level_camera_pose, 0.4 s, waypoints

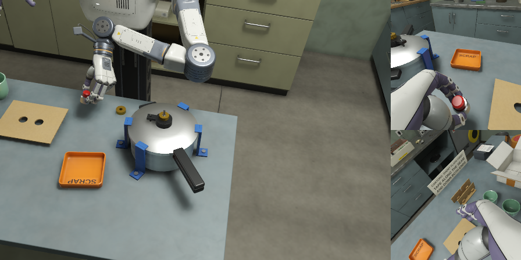R -450 622 1005, 50 58 -65, -87 33 -37, 96, tips 15 -12 123, 21 106 124, 4 106 125, -13 107 122, -28 104 102. L -263 891 975, -47 83 -30, -55 0 84, 23, tips 15 -27 124, 24 -66 125, 6 -64 125, -10 -42 56, -22 -42 51. Camera 1777, 7 72 69, 100 -9 0
R388656501550558435413533463096t500500500i500500500m500500500r500500500l500500500 L434723494453583470445500584023t500500500i500500500m500500500r500500500l500500500

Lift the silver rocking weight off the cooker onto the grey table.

R388655501550558435413533463096 L430734496453583471448500585009t502482495i499509497m500507497r500501501
